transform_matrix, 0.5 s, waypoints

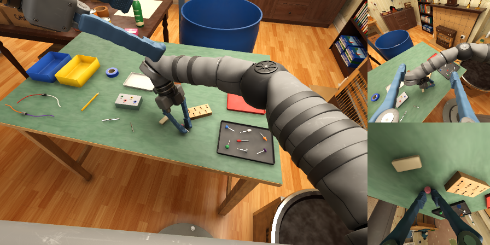R 489 27 18, -29 -41 -87, 81 -58 0, 14. L 418 109 427, 56 -61 -56, -81 -55 -22, 124. Camera 94 5 578, 60 4 -80, 7 -100 0
right matrix: 0.503 0.815 -0.288 0.489 0.706 -0.579 -0.406 0.027 -0.498 0.001 -0.867 0.018; gripper: 0.014
left matrix: 0.171 -0.808 0.564 0.418 -0.579 -0.546 -0.606 0.109 0.797 -0.223 -0.561 0.427; gripper: 0.124

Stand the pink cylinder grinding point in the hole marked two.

right matrix: 0.503 0.815 -0.288 0.490 0.707 -0.579 -0.406 0.027 -0.498 0.001 -0.867 0.014; gripper: 0.000
